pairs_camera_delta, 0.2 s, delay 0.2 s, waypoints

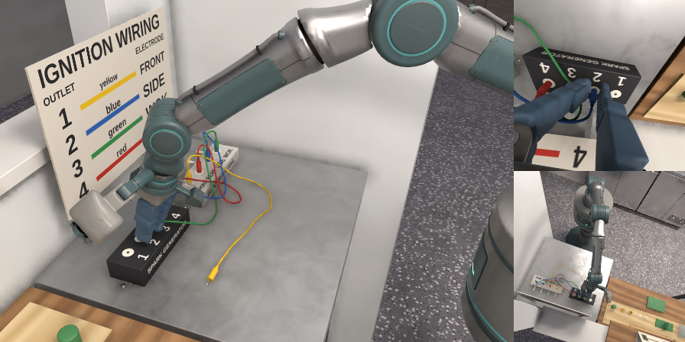R -211 117 846, -30 74 60, -43 46 -78, 16. Camera 1499, 1 -83 -55

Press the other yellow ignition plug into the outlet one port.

position x=+37 y=-42 z=-45 rotation rx=-8.2 ry=+14.1 rz=-0.2
